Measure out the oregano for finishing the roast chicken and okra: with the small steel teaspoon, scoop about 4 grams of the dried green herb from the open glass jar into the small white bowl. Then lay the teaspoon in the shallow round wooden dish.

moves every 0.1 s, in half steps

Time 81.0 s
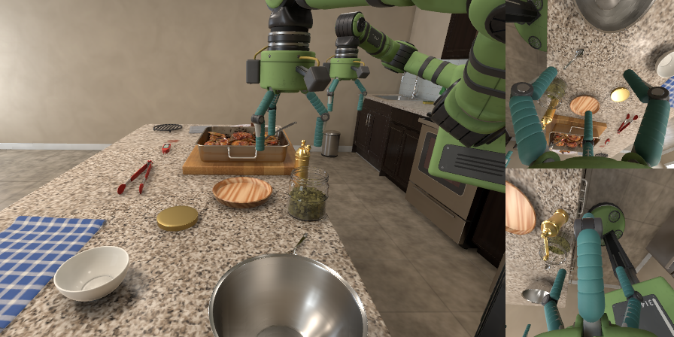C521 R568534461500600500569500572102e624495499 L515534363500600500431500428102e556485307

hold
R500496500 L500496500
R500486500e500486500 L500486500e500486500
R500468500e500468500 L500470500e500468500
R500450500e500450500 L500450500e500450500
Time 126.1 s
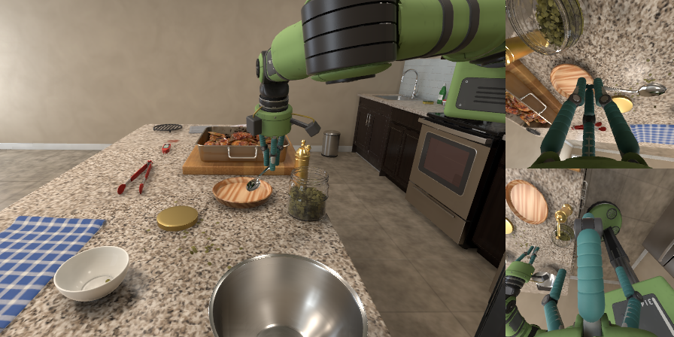C521 R568502461500600500569500572102e624463499 L516558410504597524501524403015e527494328

L610452508536572484500
L607464504536574479500
L602468502534574477500
L594472499531574473500
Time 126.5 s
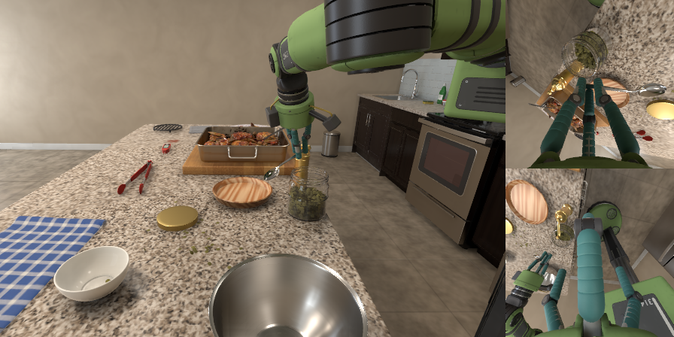C521 R568502461500600500569500572102e624463499 L533551411524590536469543415015e530492321

L586472498528572470500
L577472499525572469500
L568474500522572465500e476516540
L561474504518570464500e469518554
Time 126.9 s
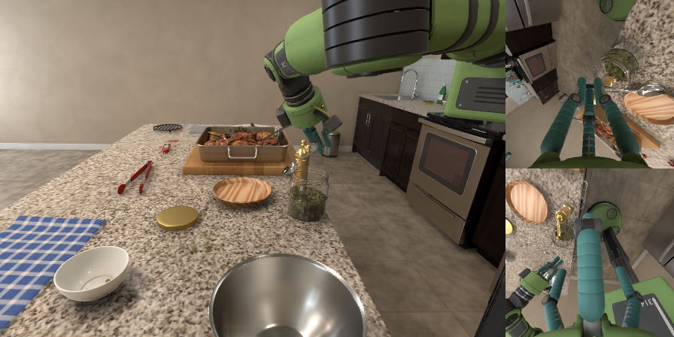C521 R568502461500600500569500572102e624463499 L545547411551579534449560438015e529493323

L555478506512570462500
L549482512509570460500
L541490516502568460500
L533500521499564459500
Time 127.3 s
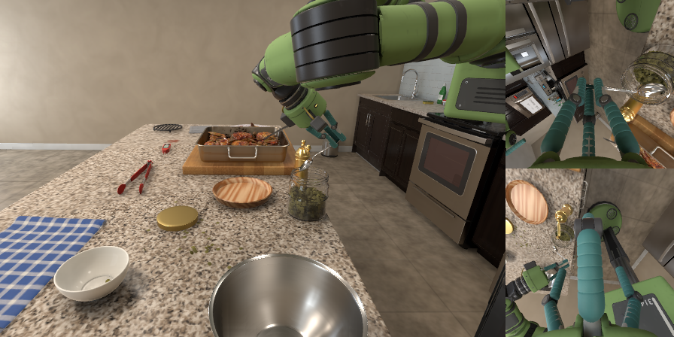C521 R568502461500600500569500572102e624463498 L553544412575564514444574462015e523498336

L519520522493550461500
L506538524490538464500
L493558519489522468500
L485568516488512474500
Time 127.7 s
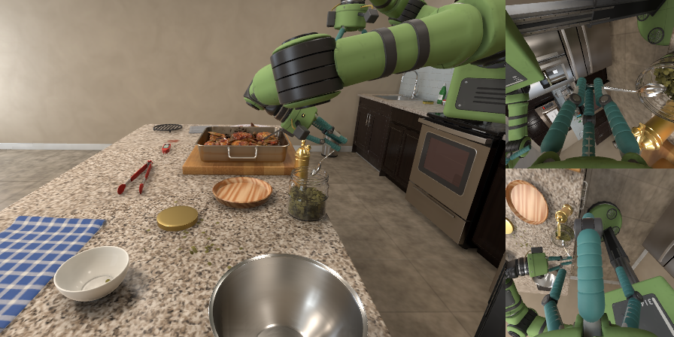C521 R568502461500600500569500572102e624463498 L555548415588547492453583471015e520506353

L482570513491504479500
L481568512491500484500
L479560511493500489500
L479554511495500492500
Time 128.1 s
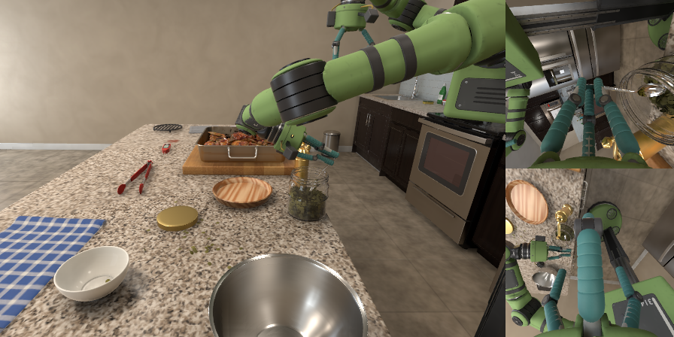C521 R567502461500600500569500572102e624463498 L553557417592538489461586468015e522513362

L481548512497500497500
L481542512500500500500
L481536510503500508500
L484532509506500513500
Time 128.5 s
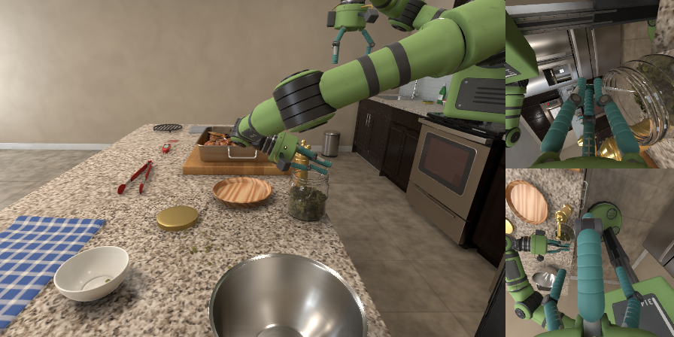C521 R568502461500600500569500572102e624463498 L549565419593536488462587467015e523517368

L486524508510500519500
L489518507512500524500e491478484
L492508503517502530500e487470472
L498502499518506532500
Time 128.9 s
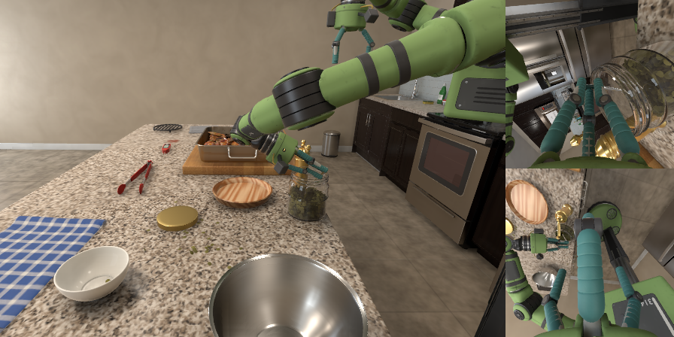C521 R568502461500600500569500572102e624463498 L547569420588546490453584472015e523515366

L505494493517514534500
L509490488517522534500
L511486483516532536500
L511486476518540537500
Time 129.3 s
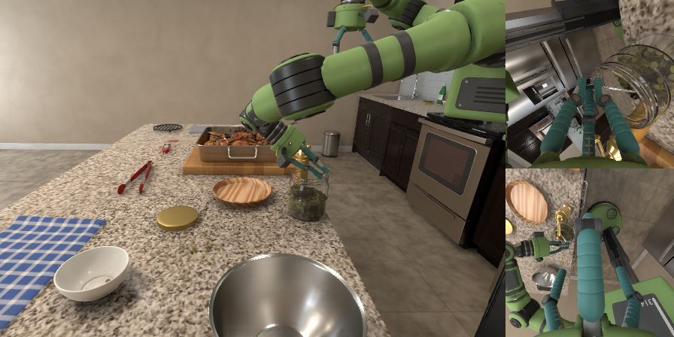C521 R568502461500600500569500572102e624463499 L548568419577563487436575485015e521510361

L511488472517546539500
L510490468519550539500
L509494465519552539500
L507496460522552538500
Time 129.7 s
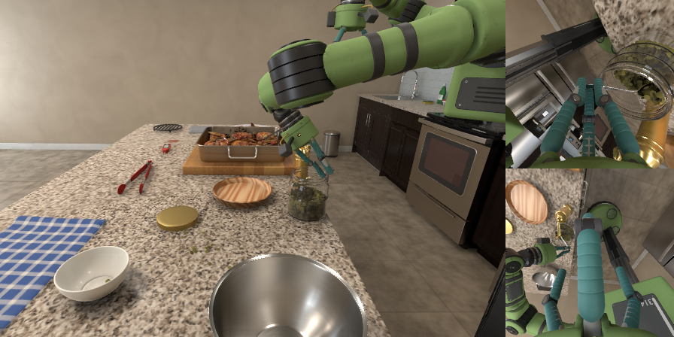C521 R568502461500600500569500572102e624463499 L550566414557579477421561510015e520506359

L502500460524552539500
L498502461527550540500
L493504463530548539500
L490506464532548540500
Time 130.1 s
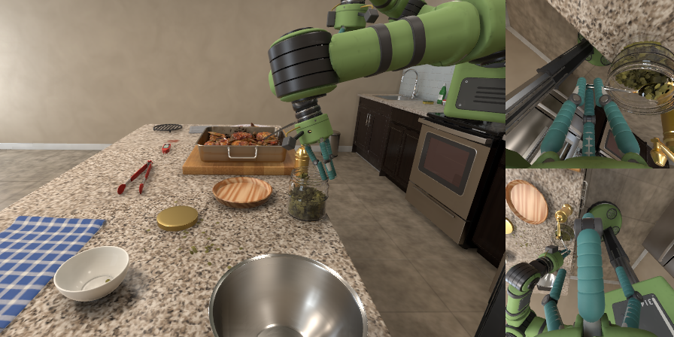C521 R568502461500600500569500572102e624463499 L550566408533592477417540539015e520503353

L486508465535546537500
L485510466537544538500
L482510470539540532500
L481506476538536529500
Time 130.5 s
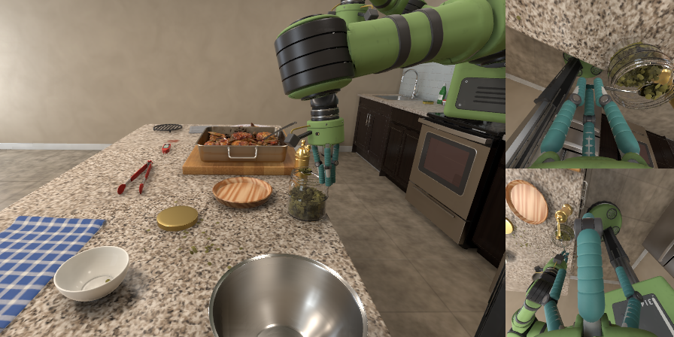C521 R568502461500600500569500572102e624463499 L548568403510599490424514563015e521500342

L483504483533530521500
L485502488526522516500
L491502495516514508500
L494500498
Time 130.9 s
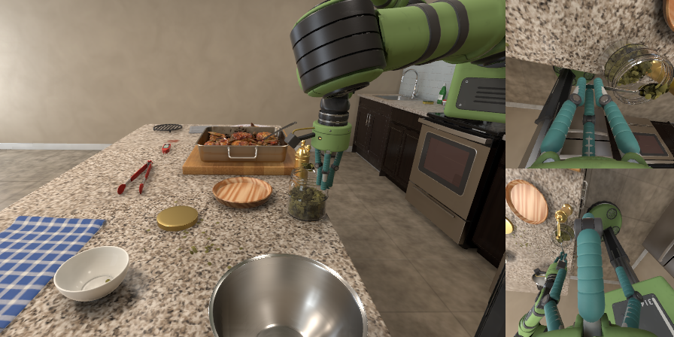C521 R568502461500600500569500572102e624463499 L545568401500600504432497574015e525498332

hold
hold
hold
hold
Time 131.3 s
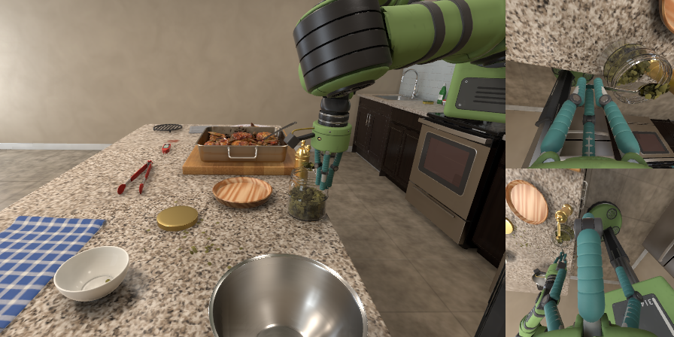C521 R568502461500600500569500572102e624463499 L545568400499600506434494575015e526498331

L496498494502496501500
L488496487502490501500
L479494477502482501500
L470490467503476503500
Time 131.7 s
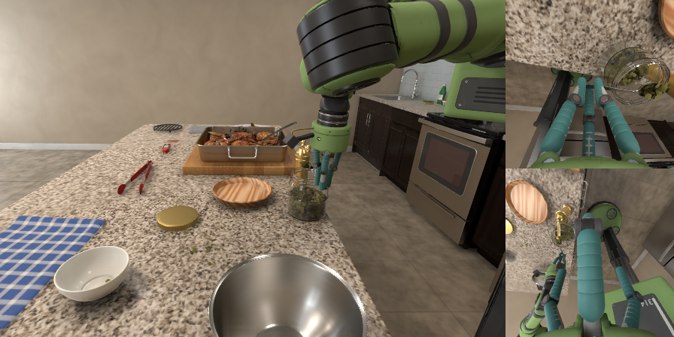C521 R568502461500600500569500572102e624463499 L544568400498600507432494573015e527497329

L459488457503468503500
L447486448503462503500
L437486442503456503500
L427486438503454503500
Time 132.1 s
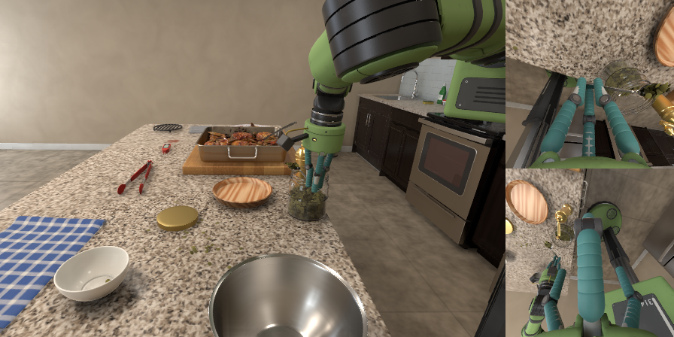C521 R568502461500600500569500572102e624463499 L536566392495600508419492558015e532493320

L420490435502454505500
L414492433502458505500
L410496434503462508500
L406498432503466508500
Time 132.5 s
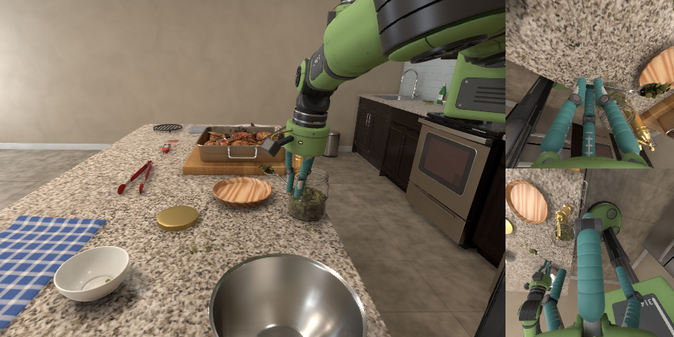C521 R568502461500600500569500572102e624463499 L524565382491599508408489538015e538488311

L403502433503466508500
Re500500500 L401502433502468507500e526492476
L401504433502468507500
L399504434502470507500
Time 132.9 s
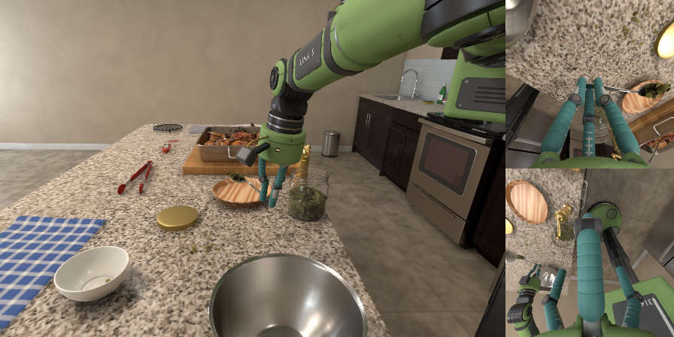C521 R568502461500600500569500572102e624463499 L511565373487599508404486523015e543486307

L399504434502470507500
L397506433500470506500
L397508433500470506500
L396512435500472506500
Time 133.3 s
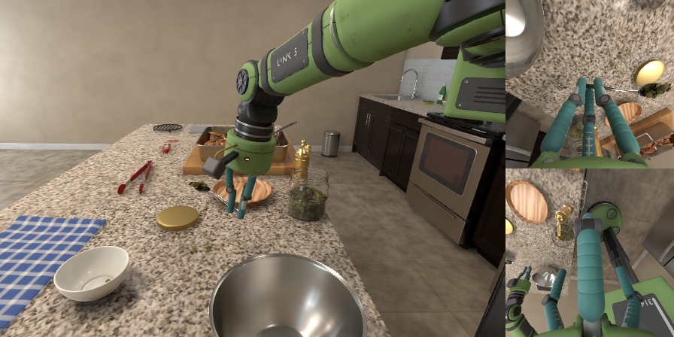C521 R568502461500600500569500572102e624463499 L493566362482598505402482506015e543486306

L396518435500474506500
L396526435500478506500
L398538436499482508500
L399550434499486508500
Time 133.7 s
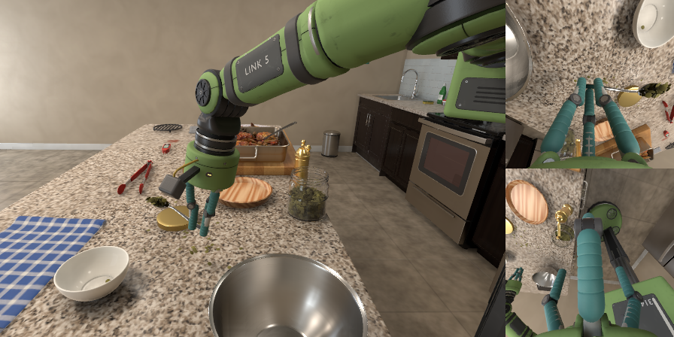C521 R568502461500600500569500572102e624463499 L478569352479598503402480493015e540487310

L403560433497490507500
L406564432494494504500
L415560436489498502500
L424552441480502501500
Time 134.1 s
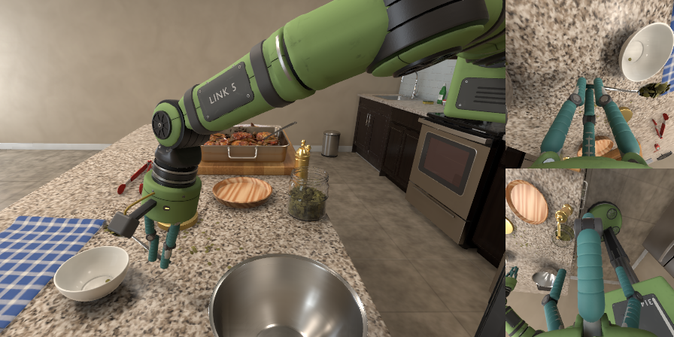C521 R568502461500600500569500572102e624463499 L463579342477597500403477489015e534492317

L438538449468506499500
L452522456455510494500e456532577
L465504463442516491500
L473488470431520491500
